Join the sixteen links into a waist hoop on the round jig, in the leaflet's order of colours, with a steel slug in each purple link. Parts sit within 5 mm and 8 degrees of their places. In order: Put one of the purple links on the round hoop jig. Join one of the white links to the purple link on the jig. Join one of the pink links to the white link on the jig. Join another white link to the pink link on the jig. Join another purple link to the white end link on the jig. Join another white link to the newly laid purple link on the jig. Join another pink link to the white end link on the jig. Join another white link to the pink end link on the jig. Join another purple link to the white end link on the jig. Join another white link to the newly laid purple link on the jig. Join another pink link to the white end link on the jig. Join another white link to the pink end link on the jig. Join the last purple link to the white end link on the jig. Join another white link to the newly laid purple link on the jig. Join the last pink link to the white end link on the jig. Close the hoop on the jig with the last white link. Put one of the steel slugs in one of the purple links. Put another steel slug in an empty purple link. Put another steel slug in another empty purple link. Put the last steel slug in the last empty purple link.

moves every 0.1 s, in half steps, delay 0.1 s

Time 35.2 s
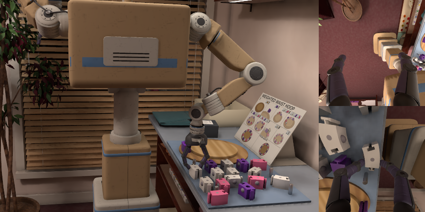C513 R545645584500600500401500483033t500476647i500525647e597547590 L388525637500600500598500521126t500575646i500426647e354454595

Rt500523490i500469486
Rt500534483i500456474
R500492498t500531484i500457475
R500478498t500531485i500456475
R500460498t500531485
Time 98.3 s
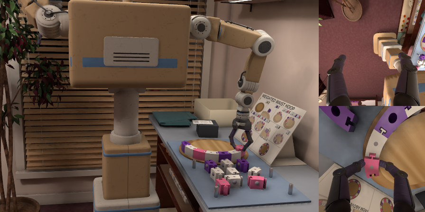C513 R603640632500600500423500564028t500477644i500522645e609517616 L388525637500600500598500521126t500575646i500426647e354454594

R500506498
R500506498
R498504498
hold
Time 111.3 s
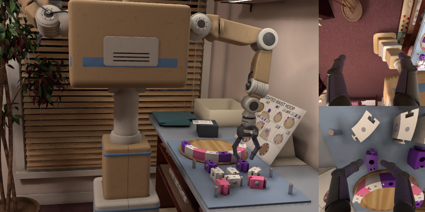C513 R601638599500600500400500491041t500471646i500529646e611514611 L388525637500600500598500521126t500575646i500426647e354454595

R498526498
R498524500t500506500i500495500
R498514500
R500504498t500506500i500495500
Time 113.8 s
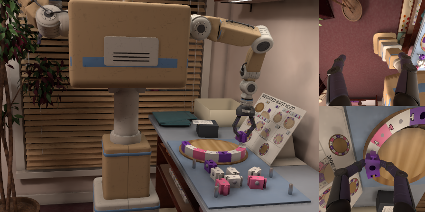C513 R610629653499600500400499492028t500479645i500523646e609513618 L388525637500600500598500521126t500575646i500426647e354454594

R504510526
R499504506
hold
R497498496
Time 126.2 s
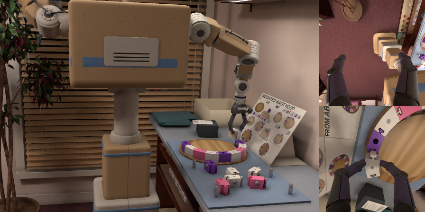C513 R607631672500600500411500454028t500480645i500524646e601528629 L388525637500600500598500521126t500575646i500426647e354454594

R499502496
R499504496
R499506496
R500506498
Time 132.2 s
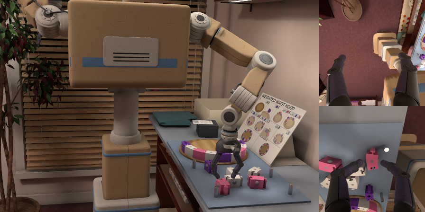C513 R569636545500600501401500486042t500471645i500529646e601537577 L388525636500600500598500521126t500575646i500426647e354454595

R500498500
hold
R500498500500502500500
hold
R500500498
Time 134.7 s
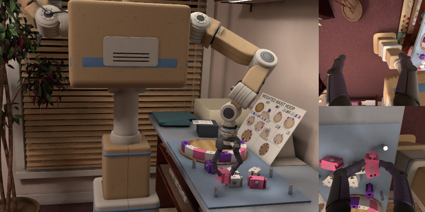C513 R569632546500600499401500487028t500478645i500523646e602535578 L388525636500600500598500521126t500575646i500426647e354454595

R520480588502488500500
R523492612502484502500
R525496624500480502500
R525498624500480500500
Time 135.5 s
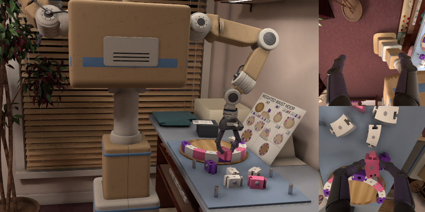C513 R579628594500600500407500463028t500478645i500523646e611514609 L388525637500600500598500521126t500575646i500426647e354454595

R527496623500482500500
R527496621498482500500
R526498619498482500500
R527498621500480498500
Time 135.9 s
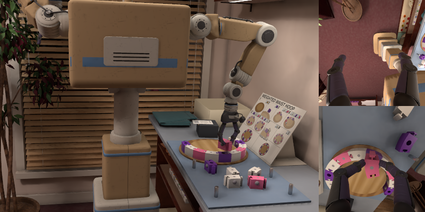C513 R585628622500600500413500450028t500478645i500523646e610507615 L388525637500600500598500521126t500575646i500426647e354454595

R525496622500480498500
R525496624500482500500
R525496624500482500500
R527496621500480498500
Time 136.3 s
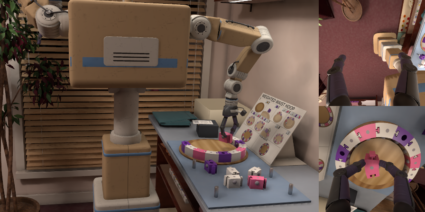C513 R591628649499600500421499438028t500478645i500523646e609513618 L388525637500600500598500521126t500575646i500426647e354454594

R524498620500480498500
R524498614500482498500
R519504594502484498500
R512514565501488496500
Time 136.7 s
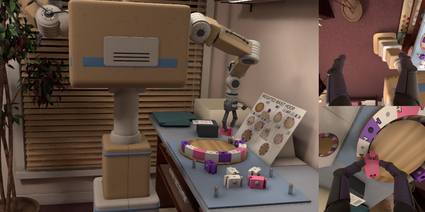C513 R597628675499600500430499428028t500478645i500523646e601528628 L388525637500600500598500521126t500575646i500426647e354454594

R508514537
R504506512
hold
hold
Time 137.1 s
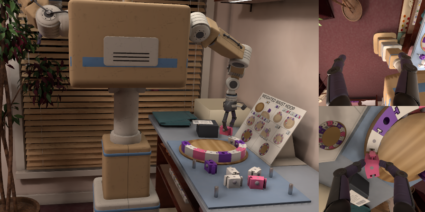C513 R598631682500600500433500425028t500478645i500523646e594533637 L388525637500600500598500521126t500575646i500426647e354454594

R499498496
hold
hold
hold
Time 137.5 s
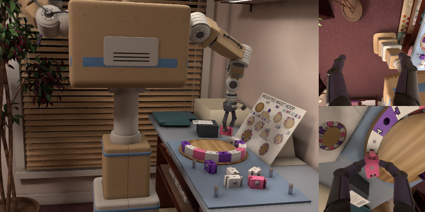C513 R598631682501600500433500425028t500478645i500523646e594533637 L388525637500600500598500521126t500575646i500426647e354454594

hold
hold
R497496496
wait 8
R499496496500498502500
R501500496
R502502498498498502500
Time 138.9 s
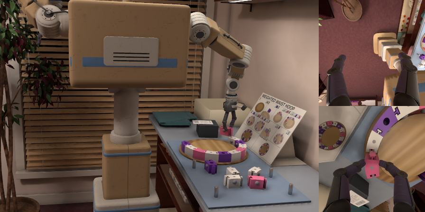C513 R598631682500600500434500425028t500478645i500523646e594533636 L388525637500600500598500521126t500575646i500426647e354454594

R500502498
R500502498
R500504498
R498506498
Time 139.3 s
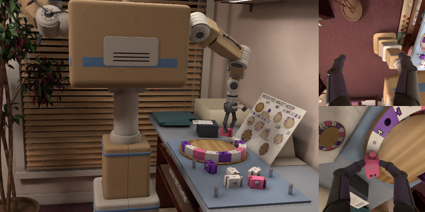C513 R599633682499600499434498424028t500478645i500523646e593534638 L388525637500600500598500521126t500575646i500426647e354454594

R497506496
R497506496
R497506496
R499506496
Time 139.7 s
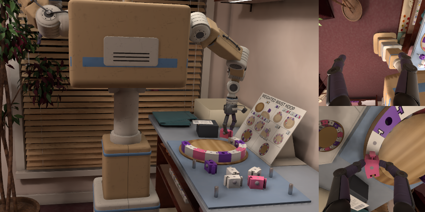C513 R599635682499600499435499424028t500478645i500523646e592535638 L388525637500600500598500521126t500575646i500426647e354454594

R499506496
R500506498
R498506498
R497508496500498500500
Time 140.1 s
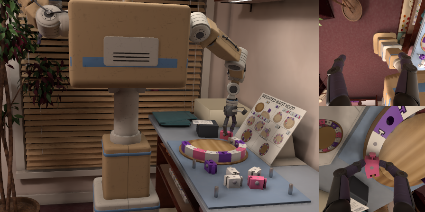C513 R599637682499600499434499424028t500478645i500523646e590536639 L388525637500600500598500521126t500575646i500426647e354454594

R499506496
R497506496
R497506496
R500506498
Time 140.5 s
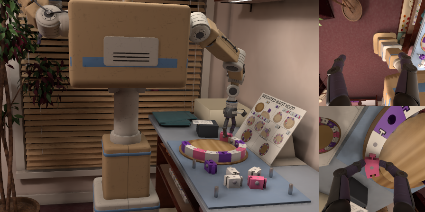C513 R599640682499600499435498424028t500478645i500523646e588538640 L388525637500600500598500521126t500575646i500426647e354454594

R500506498
R497506496
R497506496
R498502498
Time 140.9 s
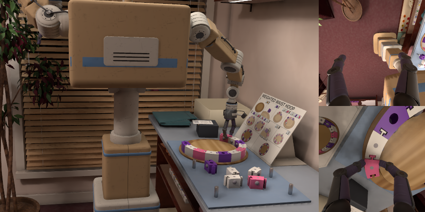C513 R599642682499600499435498424028t500478645i500523646e586539641 L388525637500600500598500521126t500575646i500426647e354454594

R498498498
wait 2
Rt500529486i500457476
Rt500514495i500479492
Rt500499500i500500501
Rt500498500i500502500
Rt500496500i500503500
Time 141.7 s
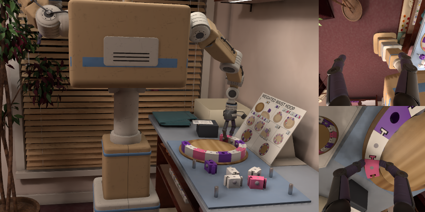C513 R599643682499600499435498424030t500477645i500524646e585539642 L388525637500600500598500521126t500575646i500426647e354454594

Rt500498500
hold
Rt500499500i500501500
Rt500498500i500502500
R497486496t500498501
R497470496t500498501
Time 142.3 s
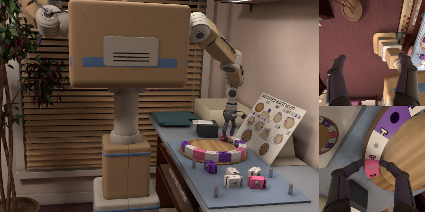C513 R599643682499600499435498424038t500473645i500527646e585539642 L388525637500600500598500521126t500575646i500426647e354454594

R498450484500504500500
R495436468500506500500
R492448436502512500500
R485470403500522502500i500501500e564444429
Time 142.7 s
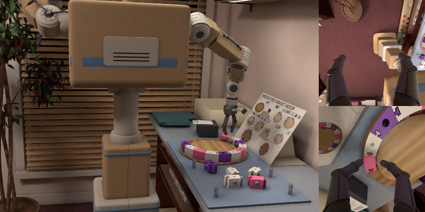C513 R598634679499600499433499425041t500471646i500528646e595534635 L388525637500600500598500521126t500575646i500426647e354454594

R480486382500526502500
R478494372500528502500
R476496372500528502500
R476498372498528502500
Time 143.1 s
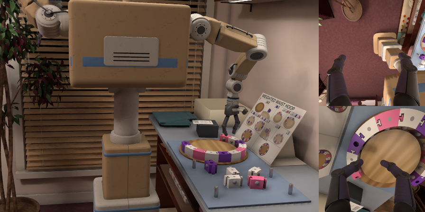C513 R595630656500600500421500438042t500471646i500529646e607520620 L388525636500600500598500521126t500575646i500426647e354454594

R478498370498528502500
R478498370500528502500
R478496372500528502500
R478496372500528502500
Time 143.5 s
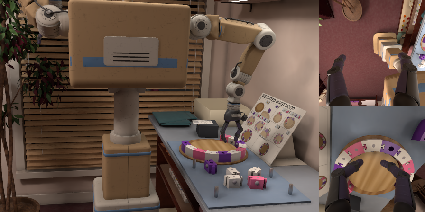C513 R590630629500600500410500456042t500471646i500529646e610509616 L388525637500600500598500521126t500575646i500426647e354454595

R481498373500528502500
R480498372500528500500
R479500378502526500500
R480504382502526500500
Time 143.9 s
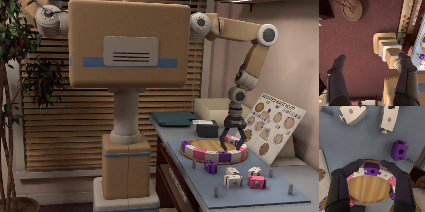C513 R586630601499600499403499476042t500471646i500529646e611509613 L388525637500600500598500521126t500575646i500426647e354454595

R485516405502522498500
R489530439502514500500
R493528471500506500500
R497514490
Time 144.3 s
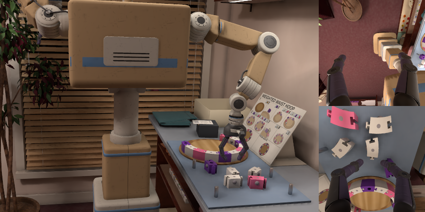C513 R583634581500600500400500491042t500471646i500529646e610520603 L388525636500600500598500521126t500575646i500426647e354454595

R498504498
hold
R500498498
hold
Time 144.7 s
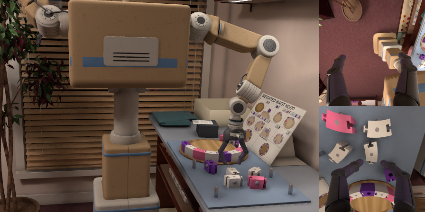C513 R583636580500600500400500492042t500471646i500529646e610522602 L388525637500600500598500521126t500575646i500426647e354454595

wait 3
R500498500
hold
hold
R500504498
R500512498
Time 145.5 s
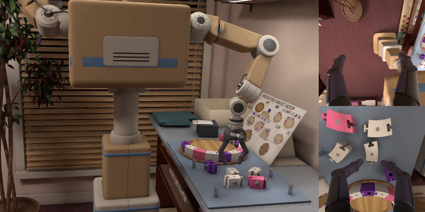C513 R583636580500600500400500492042t500471646i500529646e610522602 L388525637500600500598500521126t500575646i500426647e354454595

R500520498500502500500
R500526498
R500526498
R498524498t500505500i500495500
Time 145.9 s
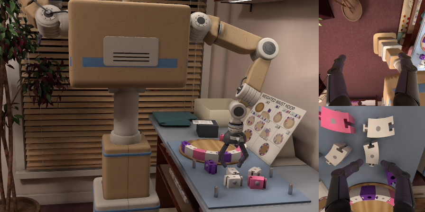C513 R583640580500600500400500493042t500471646i500529646e609525601 L388525637500600500598500521126t500575646i500426647e354454595

R498514498i500490500
R498504498t500505500
R500500498t500502500i500496500
Rt500513496i500484494
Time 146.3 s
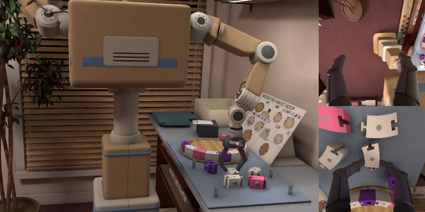C513 R583645580500600500400500493032t500475646i500524647e608528600 L388525637500600500598500521126t500575646i500426647e354454595

Rt500525489i500466483
Rt500534483i500454472
R500496498t500533483
R500482498t500533483i500454472
R500466498
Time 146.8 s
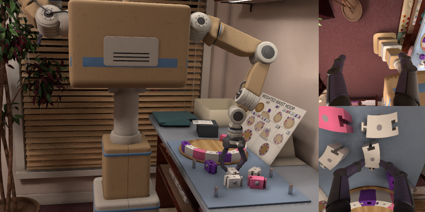C513 R583644581500600500400500493028t500478645i500522646e608528600 L388525637500600500598500521126t500575646i500426647e354454595

R498444498
R498428500502502500500
R500436516502510500500
R500456536500520500500
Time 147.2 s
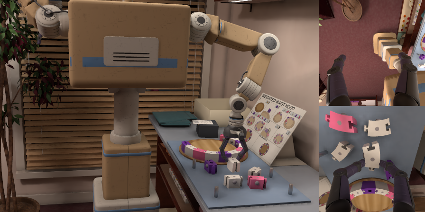C513 R583632581500600500400500494028t500478645i500522646e610520603 L388525637500600500598500521126t500575646i500426647e354454595

R502478564500534500500
R502490589500546500500
R502496603500554502500
R504498617500560502500
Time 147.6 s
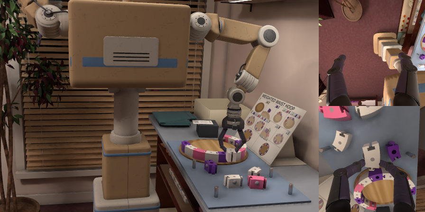C513 R583628597500600500403500522028t500478645i500522646e611511611 L388525637500600500598500521126t500575646i500426647e354454595

R504498617500562500500
R504496617500564500500
R503496615500562500500
R504496617498562500500
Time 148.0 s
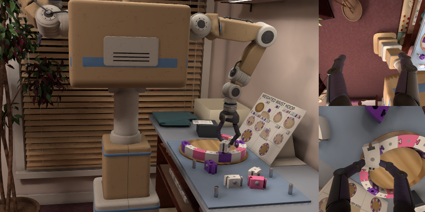C513 R584628623500600501423499564028t500478645i500522646e610508616 L388525637500600500598500521126t500575646i500426647e354454595

R504496617498562500500
R504496617500562500500
R503496615500562498500
R504496617500562498500
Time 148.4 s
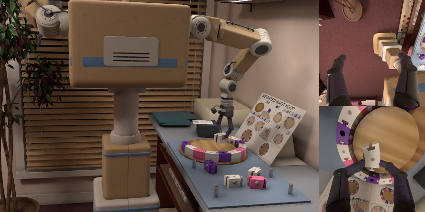C513 R585628649500600500460499592028t500478645i500522646e609516618 L388525637500600500598500521126t500575646i500426647e354454595

R504496617500562498500
R503496613500562500500e449560564
R502498603500556498500
R500500591502548498500
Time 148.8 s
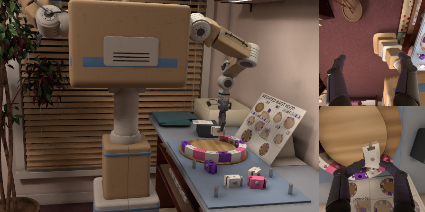C513 R586628672499600500501500600028t500478645i500522646e600531628 L388525637500600500598500521126t500575646i500426647e354454594

R500506567502536498500
R500512542502522498500
R503512520501512496500
hold
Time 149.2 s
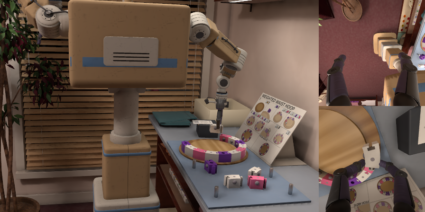C513 R586630689499600500530500595028t500478645i500522646e589536640 L388525637500600500598500521126t500575646i500426647e354454594

R500500498
hold
hold
R499496496
hold
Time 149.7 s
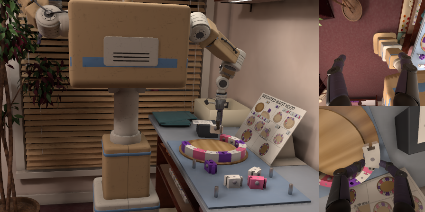C513 R587631689500600500531500595028t500478645i500522646e588537641 L388525637500600500598500521126t500575646i500426647e354454594

hold
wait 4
R497498496500500502500
R497502496502498502500
R499502494
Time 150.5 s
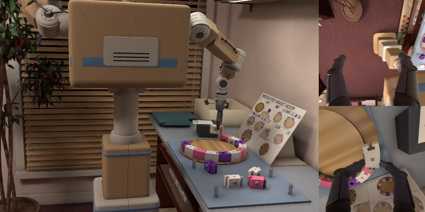C513 R587631689500600501531500595028t500478645i500522646e588537641 L388525637500600500598500521126t500575646i500426647e354454594

R499502494502498502500
R497504496
R499506496t500532484i500453471
R499506496
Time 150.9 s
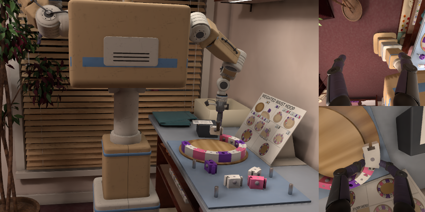C513 R587633688499600502530499595028t500478645i500522646e588538640 L388525637500600500598500521126t500575646i500426647e354454594

R498506498
R498506498500502500500
R497506496
R497506496
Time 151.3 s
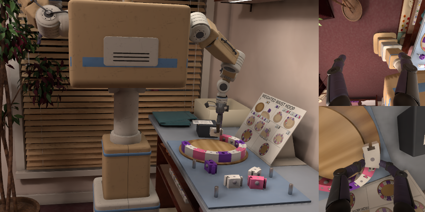C513 R587635688499600501531499595028t500478645i500522646e587539640 L388525637500600500598500521126t500575646i500426647e354454594

R499508496
R500506498
R498506498
R498506498
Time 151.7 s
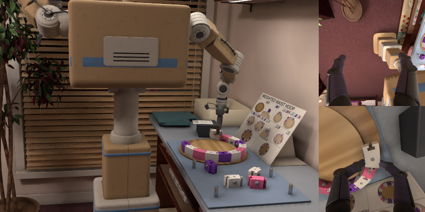C513 R587638688499600501531499595028t500478645i500522646e586540641 L388525637500600500598500521126t500575646i500426647e354454594

R498506498
R499506496
R497506496
R498506498
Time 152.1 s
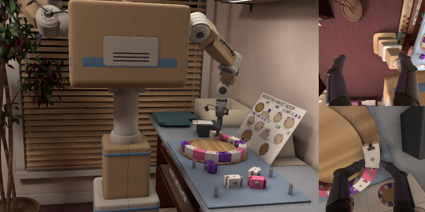C513 R587640688499600501531499595028t500478645i500522646e584541642 L388525637500600500598500521126t500575646i500426647e354454594

R498506498
R499506496
R499506496
hold
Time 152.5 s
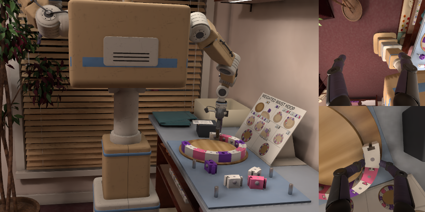C513 R587642688499600501531499595028t500478645i500522646e583542643 L388525637500600500598500521126t500575646i500426647e354454594

R498498498
hold
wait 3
R497496496
R497494494
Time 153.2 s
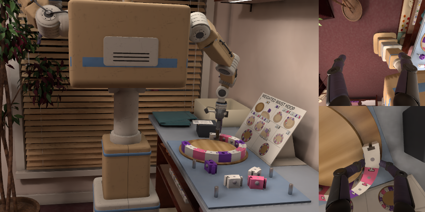C513 R587643688499600502531499595028t500478645i500522646e582542643 L388525637500600500598500521126t500575646i500426647e354454594

hold
R497496496
R498496498500502500500
hold
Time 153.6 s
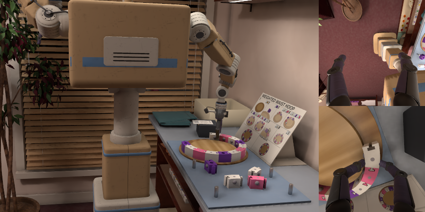C513 R586643688499600501531499595028t500478645i500522646e582542642 L388525637500600500598500521126t500575646i500426647e354454594

Rt500519493i500471487
Rt500502500i500497500
Rt500498500i500502500
Rt500496500i500503500
Ri500503500
Ri500502500
